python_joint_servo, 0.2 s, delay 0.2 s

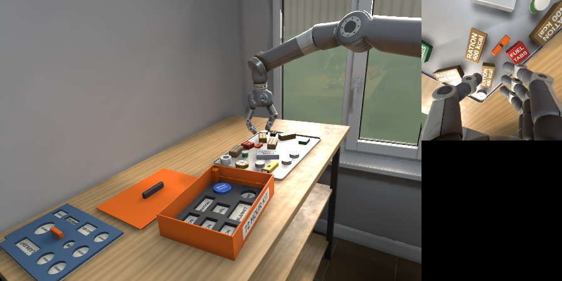R joints 25 74 21 39 -46 80 -67, 794 -254 83, 4 -5 -100, 83 56 1, 40, tips 0 -33 176, 30 31 178, 0 31 178, -30 31 178. Torso joints 860. Base. Camera 260 825 484, 57 -74 -35, -81 -58 -9
arm.servo_j([0.440, 1.288, 0.366, 0.673, -0.811, 1.388, -1.173])
arm.gripper.move(0.040)
arm.move_thumb(0.000, -0.033, 0.176)
arm.move_index(0.030, 0.031, 0.178)
arm.move_middle(0.000, 0.031, 0.178)
arm.move_ring(-0.030, 0.031, 0.178)
torso.move(0.860)
base.move(0.000, 0.000, 0.000)

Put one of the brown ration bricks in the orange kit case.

arm.servo_j([0.433, 1.391, 0.337, 0.501, -0.808, 1.442, -1.157])
arm.gripper.move(0.041)
